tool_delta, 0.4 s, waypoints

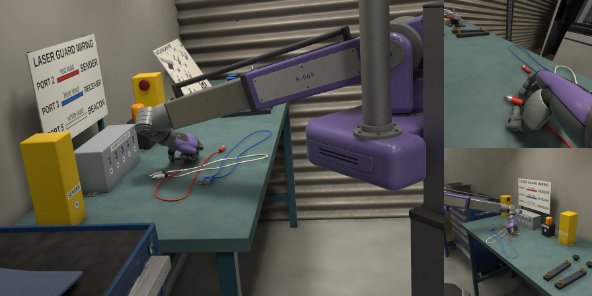R -171 526 1643, -14 87 48, 96 0 29, 11, tips 17 27 104, 18 69 105, 6 36 86, -9 31 78, -18 32 70. Base. Camera 527, -3 29 96, 99 11 0

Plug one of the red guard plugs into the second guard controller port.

R499500505501500499498t500503499i500498499m500500500r500500499l500500500 B500500500
